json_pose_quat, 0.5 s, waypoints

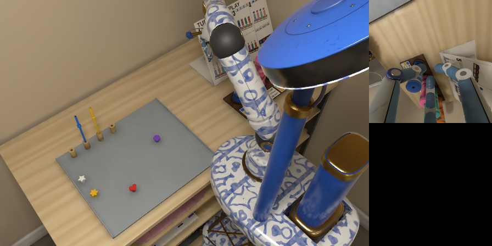R 506 -145 1108, 1 -2 -100, 61 -79 2, 20, tips 0 -18 146, 15 9 147, -15 9 147. Base. Camera -294 634 2084, 48 -38 -79, -64 -77 -2
{"arm": {"position": [0.506, -0.145, 1.108], "rotation": [0.010, 0.946, 0.324, 0.003], "gripper": 0.020, "thumb": [0.000, -0.018, 0.146], "index": [0.015, 0.009, 0.147], "middle": [-0.015, 0.009, 0.147]}, "base": [0.000, 0.000, 0.000]}

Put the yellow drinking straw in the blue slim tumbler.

{"arm": {"position": [0.568, 0.042, 1.095], "rotation": [0.003, 0.946, 0.324, 0.004], "index": [0.015, 0.009, 0.146], "middle": [-0.015, 0.008, 0.146]}}
